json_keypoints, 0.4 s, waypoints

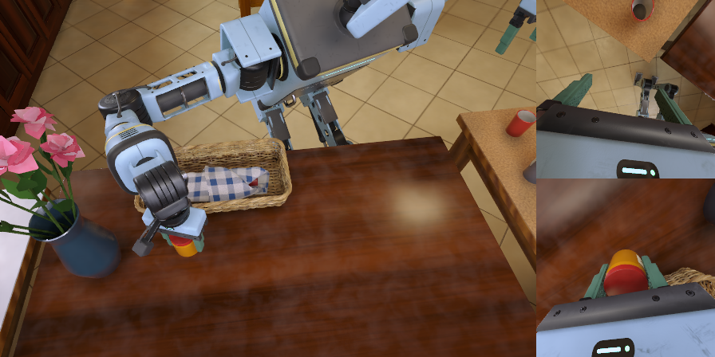R 440 -569 82, 4 -4 -100, -64 -77 0, 55. L 387 364 252, 0 0 -100, 0 -100 0, 110. Base. Camera 789 -528 760, -51 24 -83, 44 90 -2
{"right": {"points": [434.9, -564.9, 201.5, 463.5, -540.4, 81.6, 415.8, -598.4, 81.8]}, "left": {"points": [387.2, 364.3, 371.6, 387.2, 299.3, 251.6, 387.1, 429.3, 251.7]}, "base": [0.0, 0.0, 0.000]}

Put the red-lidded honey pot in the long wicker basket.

{"right": {"points": [364.2, -548.7, 253.7, 387.3, -525.5, 133.7, 350.4, -579.4, 134.0]}, "left": {"points": [386.8, 364.6, 371.6, 386.8, 299.6, 251.6, 386.7, 429.6, 251.6]}, "base": [-0.2, -0.1, 0.000]}
